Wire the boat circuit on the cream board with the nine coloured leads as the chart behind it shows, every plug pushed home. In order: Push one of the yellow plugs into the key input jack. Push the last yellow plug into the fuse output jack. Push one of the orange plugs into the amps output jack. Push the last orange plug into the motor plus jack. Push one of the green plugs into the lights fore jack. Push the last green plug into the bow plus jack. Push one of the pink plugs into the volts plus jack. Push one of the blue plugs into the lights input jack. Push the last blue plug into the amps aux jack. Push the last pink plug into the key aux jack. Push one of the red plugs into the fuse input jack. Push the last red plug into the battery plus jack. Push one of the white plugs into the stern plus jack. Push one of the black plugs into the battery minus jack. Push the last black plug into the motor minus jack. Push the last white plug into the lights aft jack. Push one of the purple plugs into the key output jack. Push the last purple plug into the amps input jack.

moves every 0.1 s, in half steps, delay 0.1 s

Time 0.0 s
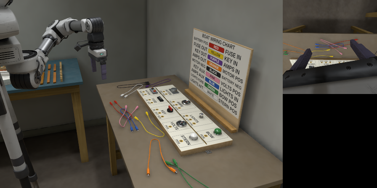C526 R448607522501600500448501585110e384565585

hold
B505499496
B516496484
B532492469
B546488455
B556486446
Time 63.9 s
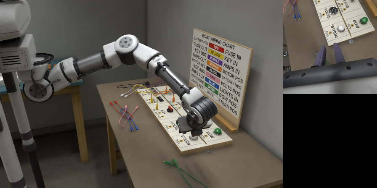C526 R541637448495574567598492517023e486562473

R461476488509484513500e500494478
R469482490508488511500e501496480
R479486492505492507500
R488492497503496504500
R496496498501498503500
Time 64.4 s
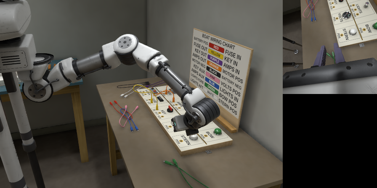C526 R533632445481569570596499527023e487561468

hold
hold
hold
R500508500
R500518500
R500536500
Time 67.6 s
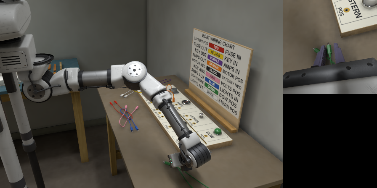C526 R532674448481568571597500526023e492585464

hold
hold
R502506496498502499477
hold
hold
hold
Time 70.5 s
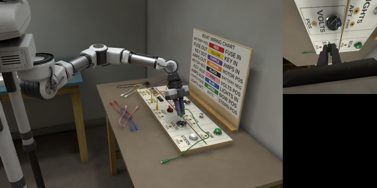C526 R547651501521590461588501547011e446589540

R571526543467492480500
R542544523481494489500
R523554509490496493500
R509548500
R503534499
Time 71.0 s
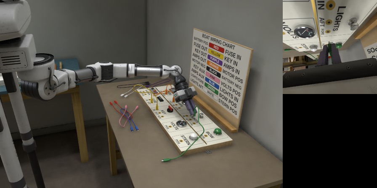C526 R562658510536573441585501553011e451607535

R501516498e508500497
hold
hold
R499500497
hold
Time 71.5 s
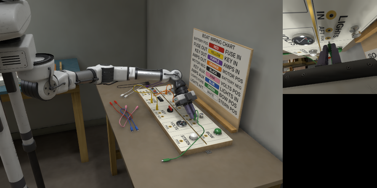C526 R563663510536573441585501553011e452609535

hold
hold
hold
hold
R500508500499500502500
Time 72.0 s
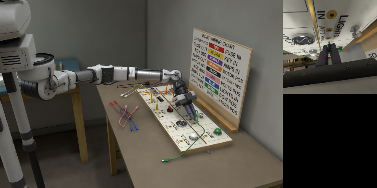C526 R563663510536573441585501553011e452609535

R500514500
R500516500
R500514500
R500510500
R500510500
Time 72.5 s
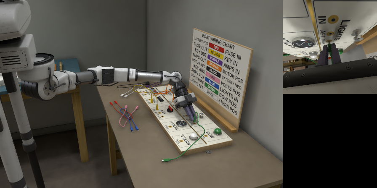C526 R563666509535573441585502553011e452611534

R500512500502500501500
R498516499501502503500
R498520499
R498522499
hold
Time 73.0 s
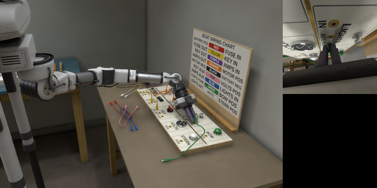C526 R563668509535573441585502552011e453612533

hold
R500510500
R500504500502500501512
R500502500
hold
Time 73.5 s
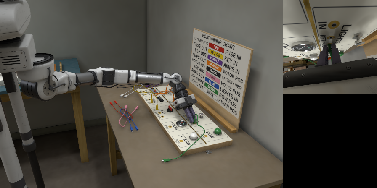C526 R563668509535572441585501552011e453612533

hold
R499498502
R497494505
R492486512
R486472520502498501500
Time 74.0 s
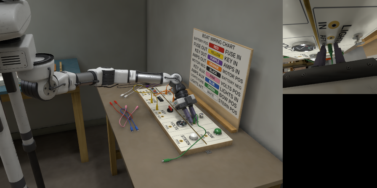C526 R562668510535573441585501552023e453612533

R483458527505494503500e478468523
R483444525512488508500e476444526
R484434519518480513500e476422526
R482430505525472521500e482398520
R478432490529464527500
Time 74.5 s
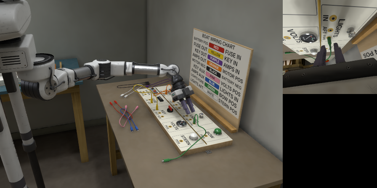C526 R559657515536579450581501559023e447602539

R473450465531460533500
R467470444532458535500
R461492424528458538500
R457502413525458541500e556420443
R455506408521458543500e566436432
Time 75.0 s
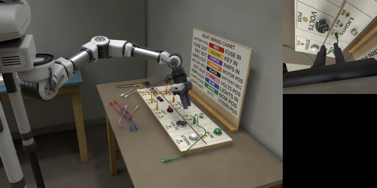C526 R552646506524596484556500583023e450574535

R456504406519458544500e571456425
R456506406516458545500e572478424
R456506406513458546500e570496423
R456504406509458546500e567508425
R458504407506458547500
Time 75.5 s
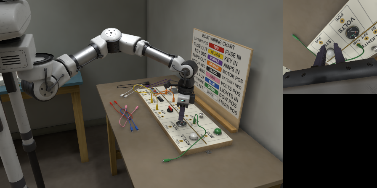C526 R541647484489599503523499597023e467565518

R458504407502458547500
R460506408499458548500
R462508413495460547500e539546452
R465514419494462541500e532546460
R472532438493470532500
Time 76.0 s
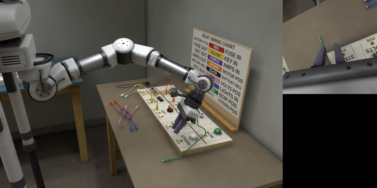C526 R530648461450587495487499599023e480573502

R480552455493478523500
R489570477
R498574490498494504500e509546491
R501560498e506532492
R500540500e505520494
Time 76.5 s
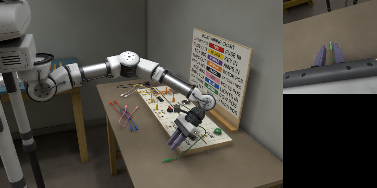C526 R526661451438576482471498596023e484586498

R499518502
hold
hold
hold
hold
hold
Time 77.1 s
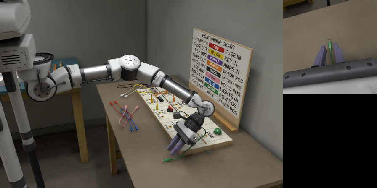C526 R525666451438576482470498595023e485589497

R496506498500502500500
R494514495
R486526491500504500500
R482532491500506500500
R486532493
R491526496
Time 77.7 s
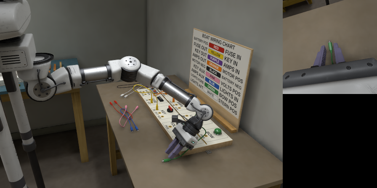C526 R523670449438576484473498596023e485591497

R496520498
R498516499
R500510500
R500506500
hold
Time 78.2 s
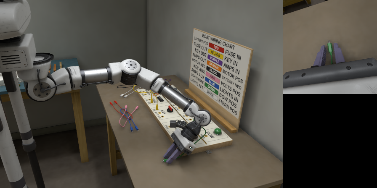C526 R522675449437576484474498596023e485594497

R500504500500500500477
hold
hold
hold
hold
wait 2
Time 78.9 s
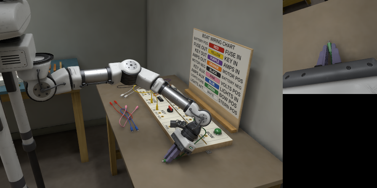C526 R522675449437576484474498596011e485594497

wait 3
R502490501
R504474502
R507444503501502494500e496454509
R505426504503504488500e490434515
R505424504507508477500e482420524
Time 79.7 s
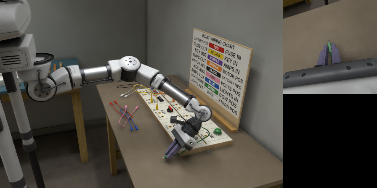C526 R523668449439578485474499597011e484590498

R505438504507512466500e472414531
R513450511508516455500e465410532
R525458521510518447500
R544470534510518443500e458442542
R561478545508518442500e458472551
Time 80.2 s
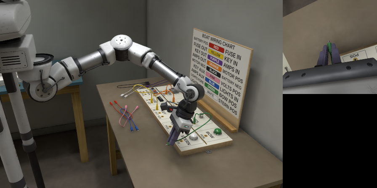C526 R527654452469595497486499599011e477569505

R572484554503518442500e457500562
R577484557502518439500e454500560
R577484557502518439500
R578482555500518440500
R580484556497518441500e452502550
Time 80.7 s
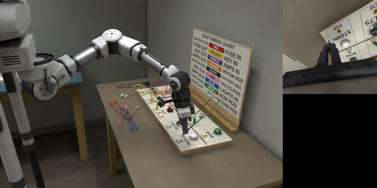C526 R545650465520598501502499600011e466566519

R582486557495518440500e454514549
R580486556495518440500e458524546
R578488555492518443500e460542547
R566500547492514452500
R554516539492512461500
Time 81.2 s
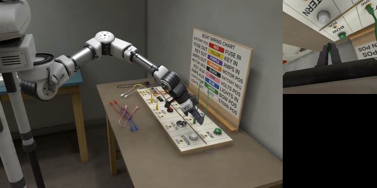C526 R565646479563576489518500598011e456570530

R534538525495508473500
R519556516498504486500
R506560505498500495500e502558505
R504556502e504544500
R500542500
